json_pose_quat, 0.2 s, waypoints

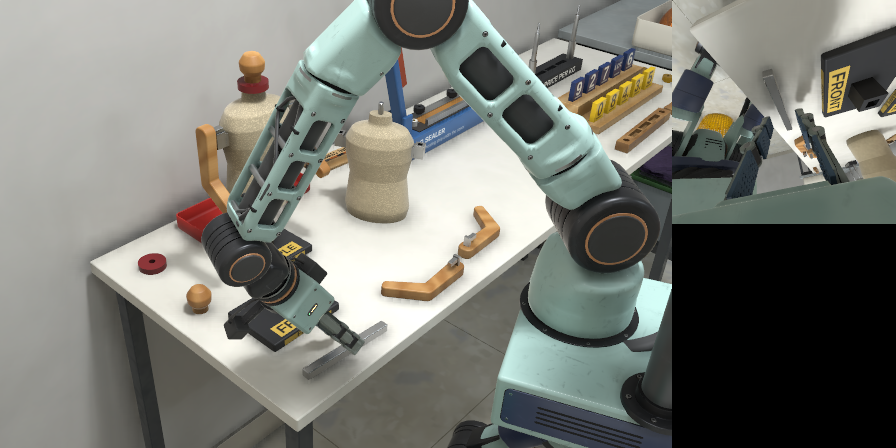R 343 54 48, -25 -53 -81, 90 -43 0, 42. Camera 28 842 799, 31 -77 -55, -92 -38 1
{"arm": {"position": [0.343, 0.054, 0.048], "rotation": [0.166, 0.805, 0.506, -0.262], "gripper": 0.042}}

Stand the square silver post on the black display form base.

{"arm": {"position": [0.340, 0.048, 0.032]}}
